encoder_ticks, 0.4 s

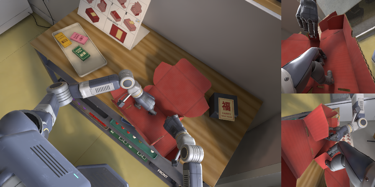R joints 57 58 -88 97 78 -42 -82, 546 -106 881, 71 9 -70, -11 99 1, 0, tips 11 38 123, 25 52 125, 6 50 123, -10 41 57, -22 41 51. L joints 31 53 -69 77 75 -70 -45, 513 50 819, 1 -1 -100, -22 98 -2, 27, tips 15 -18 107, 16 -77 108, 6 -44 74, -10 -40 66, -21 -39 59. Torso joints 532. Base. Camera 121 -151 1889, 38 23 -89, 65 -76 8
2694,2710,1048,3154,2930,1575,1116,0,11,38,123,25,52,125,6,50,123,-10,41,57,-22,41,51,2405,2657,1258,2919,2903,1254,1535,27,15,-18,107,16,-77,108,6,-44,74,-10,-40,66,-21,-39,59,532,0,0,2048

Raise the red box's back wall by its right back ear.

2685,2702,1036,3122,2949,1563,1088,0,17,61,114,20,37,119,5,44,120,-10,42,56,-21,41,51,2411,2699,1262,2956,2924,1218,1583,31,16,-16,108,15,-80,111,6,-44,74,-10,-40,67,-21,-39,59,530,0,0,2048
